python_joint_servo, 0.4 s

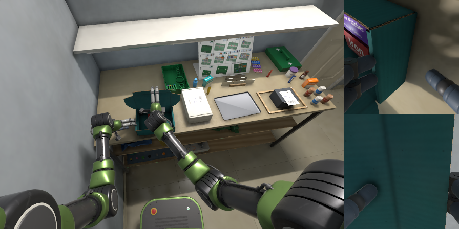R joints -35 12 85 -30 -57 41, 679 48 1025, 100 2 -2, 2 0 100, 59, tips 0 -37 145, 12 40 147, -12 40 147. L joints 10 6 86 1 -76 -84, 583 215 861, 39 -59 -71, -3 76 -65, 55, tips 0 36 146, 12 -37 147, -12 -35 146. Torso joints 716. Base. Head -4 57. Camera 101 -4 1708, 54 -4 -84, -7 -100 0
right.servo_j([-0.610, 0.209, 1.480, -0.517, -0.997, 0.712])
right.gripper.move(0.059)
right.move_thumb(0.000, -0.037, 0.145)
right.move_index(0.012, 0.040, 0.147)
right.move_middle(-0.012, 0.040, 0.147)
left.servo_j([0.169, 0.112, 1.499, 0.012, -1.320, -1.458])
left.gripper.move(0.055)
left.move_thumb(0.000, 0.036, 0.146)
left.move_index(0.012, -0.037, 0.147)
left.move_middle(-0.012, -0.035, 0.146)
torso.move(0.716)
base.move(0.000, 0.000, 0.000)
head.move(-0.070, 0.999)

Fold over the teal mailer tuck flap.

right.servo_j([-0.633, 0.186, 1.246, -0.979, -0.658, 1.163])
right.move_thumb(0.000, -0.041, 0.146)
right.move_index(0.012, 0.035, 0.147)
right.move_middle(-0.012, 0.035, 0.146)
left.servo_j([0.166, 0.113, 1.493, 0.006, -1.318, -1.456])
left.gripper.move(0.053)
left.move_index(0.012, -0.031, 0.147)
left.move_middle(-0.012, -0.035, 0.147)
